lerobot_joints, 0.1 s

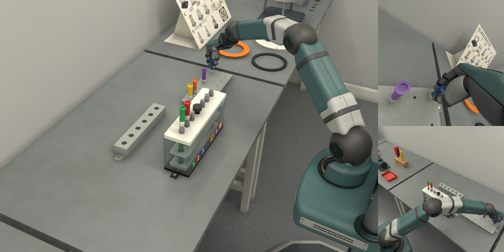R joints 33 47 68 25 0, 688 -385 62, 4 -3 -100, 84 -54 6, 7, tips 15 34 124, 24 54 125, 7 58 125. Torso joints 472. Base. Camera 24 1015 938, 38 -69 -62, -87 -49 2
{"j1.pos": 32.7, "j2.pos": 47.3, "j3.pos": 67.6, "j4.pos": 25.0, "j5.pos": -0.3, "grip.pos": 7, "thumb_x.pos": 15.1, "thumb_y.pos": 33.9, "thumb_z.pos": 124.2, "index_x.pos": 24.2, "index_y.pos": 54.1, "index_z.pos": 125.5, "middle_x.pos": 6.7, "middle_y.pos": 57.8, "middle_z.pos": 125.5, "t1.pos": 472.4, "forward.pos": 0.0, "left.pos": 0.0, "turn_left.pos": 0.0}

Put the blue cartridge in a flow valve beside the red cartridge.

{"j1.pos": 32.7, "j2.pos": 46.9, "j3.pos": 67.3, "j4.pos": 25.7, "j5.pos": -0.3, "grip.pos": 0, "thumb_x.pos": 17.3, "thumb_y.pos": 49.6, "thumb_z.pos": 118.9, "index_x.pos": 22.3, "index_y.pos": 48.1, "index_z.pos": 123.0, "middle_x.pos": 5.7, "middle_y.pos": 48.3, "middle_z.pos": 122.0, "t1.pos": 472.5, "forward.pos": 0.1, "left.pos": 0.0, "turn_left.pos": 0.0}
